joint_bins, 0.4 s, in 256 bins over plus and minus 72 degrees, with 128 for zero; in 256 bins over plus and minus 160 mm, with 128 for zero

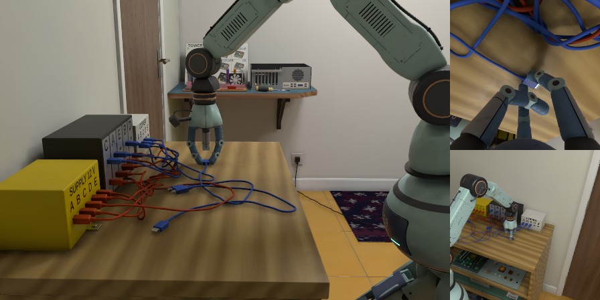R joints 16 28 95 3 47 66, 480 -151 837, -1 -2 -100, 10 -99 1, 22, tips 0 28 103, 14 4 148, -14 4 149. Torso joints 185. Base. Camera 405 944 1160, 2 -96 -26, -100 -2 -1

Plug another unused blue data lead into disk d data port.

127 125 125 127 134 126 13 128 128 128 128 128 128 128 128 128 128 128 128 128
